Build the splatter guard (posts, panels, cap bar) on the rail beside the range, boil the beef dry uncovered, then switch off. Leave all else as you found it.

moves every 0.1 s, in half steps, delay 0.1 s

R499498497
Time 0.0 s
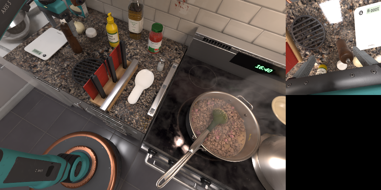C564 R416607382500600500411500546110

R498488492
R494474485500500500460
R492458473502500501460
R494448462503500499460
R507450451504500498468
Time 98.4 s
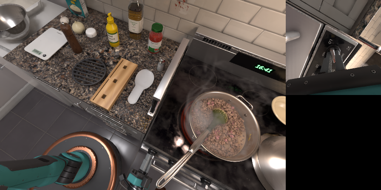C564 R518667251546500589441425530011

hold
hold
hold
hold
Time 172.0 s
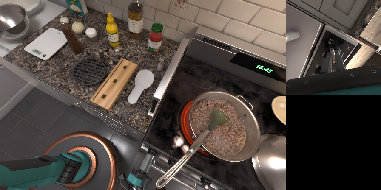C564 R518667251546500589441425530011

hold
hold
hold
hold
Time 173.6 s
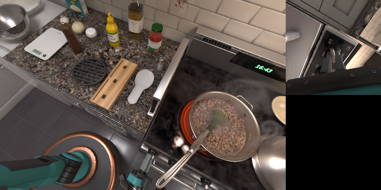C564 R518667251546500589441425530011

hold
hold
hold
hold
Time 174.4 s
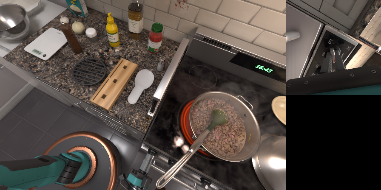C564 R518667251546500589441425530011

hold
hold
hold
hold
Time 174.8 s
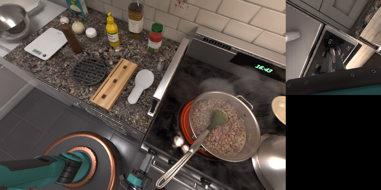C564 R518667251546500589441425530011

hold
hold
hold
hold
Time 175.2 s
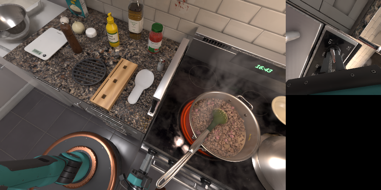C564 R518667251546500589441425530011

hold
hold
hold
hold
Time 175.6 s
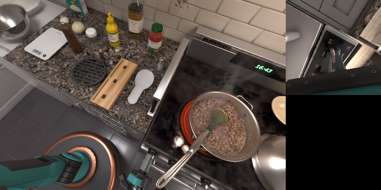C564 R518667251546500589441425530011

hold
hold
hold
hold
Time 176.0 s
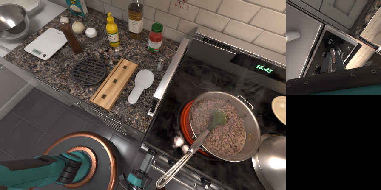C564 R518667251546500589441425530011

hold
hold
hold
hold
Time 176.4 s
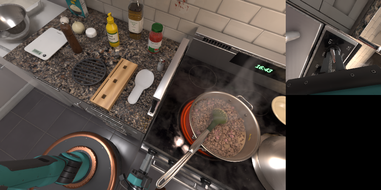C564 R518667251546500589441425530011

hold
hold
hold
hold
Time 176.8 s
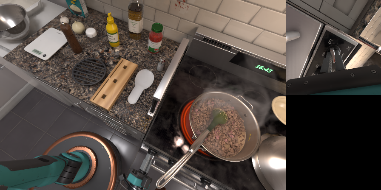C564 R518667251546500589441425530011

hold
hold
hold
hold
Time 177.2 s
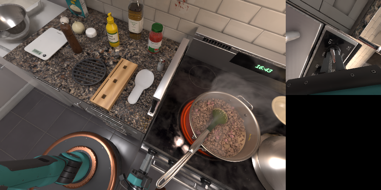C564 R518667251546500589441425530011

hold
hold
hold
hold
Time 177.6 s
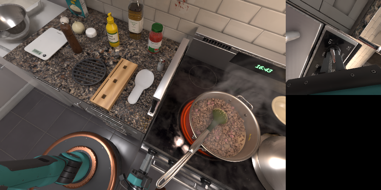C564 R518667251546500589441425530011

hold
hold
hold
hold
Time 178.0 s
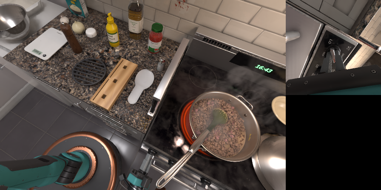C564 R518667251546500589441425530011

hold
hold
hold
hold
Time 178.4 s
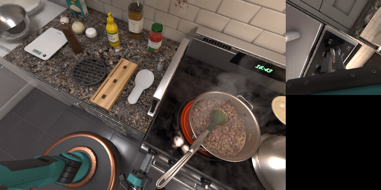C564 R518667251546500589441425530011

hold
hold
hold
hold
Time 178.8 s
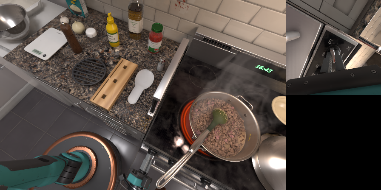C564 R518667251546500589441425530011

hold
hold
hold
hold
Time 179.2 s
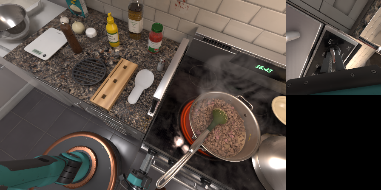C564 R518667251546500589441425530011

hold
hold
hold
hold
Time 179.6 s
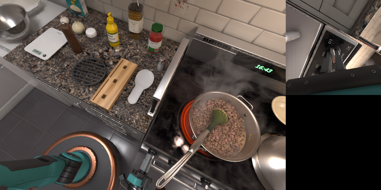C564 R518667251546500589441425530011

hold
hold
hold
hold
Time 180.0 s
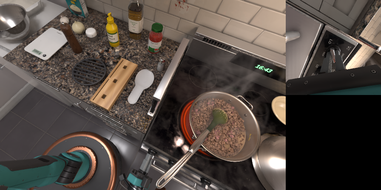C564 R518667251546500589441425530011

hold
hold
hold
hold
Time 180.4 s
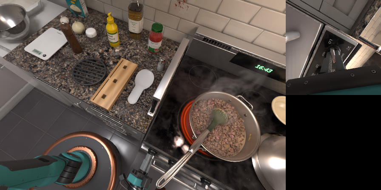C564 R518667251546500589441425530011

hold
hold
hold
hold
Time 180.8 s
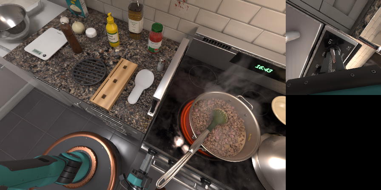C564 R518667251546500589441425530011

hold
hold
hold
hold
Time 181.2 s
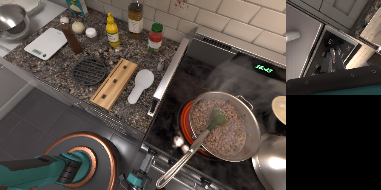C564 R518667251546500589441425530011

hold
hold
hold
hold
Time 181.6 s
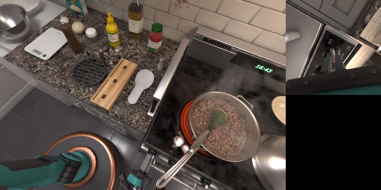C564 R518667251546500589441425530011

hold
hold
hold
hold
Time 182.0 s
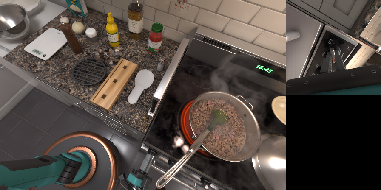C564 R518667251546500589441425530011

hold
hold
hold
hold
